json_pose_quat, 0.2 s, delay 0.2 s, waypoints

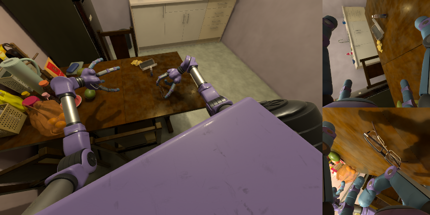R 648 -357 80, 17 68 -71, -97 24 0, 195, tips 0 -114 178, -26 0 113, 0 109 179, -55 0 179. L 786 -10 236, 43 -81 -40, -76 -7 -65, 195, tips 0 110 179, 110 0 179, 0 -110 179, -110 0 179. Camera 82 -34 757, 48 -26 -84, -48 -88 0
{"right": {"position": [0.648, -0.357, 0.080], "rotation": [0.300, -0.571, 0.728, 0.232], "gripper": 0.195, "thumb": [0.000, -0.114, 0.178], "index": [-0.026, 0.000, 0.113], "middle": [0.000, 0.109, 0.179], "ring": [-0.055, 0.000, 0.179]}, "left": {"position": [0.786, -0.010, 0.236], "rotation": [0.081, 0.496, -0.675, 0.540], "gripper": 0.195, "thumb": [0.000, 0.110, 0.179], "index": [0.110, 0.000, 0.179], "middle": [0.000, -0.110, 0.179], "ring": [-0.110, 0.000, 0.179]}}

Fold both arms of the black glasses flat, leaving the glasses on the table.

{"right": {"position": [0.646, -0.364, 0.121], "rotation": [0.298, -0.568, 0.729, 0.238], "thumb": [0.000, -0.115, 0.178]}, "left": {"position": [0.785, -0.010, 0.236], "rotation": [0.086, 0.493, -0.679, 0.536]}}
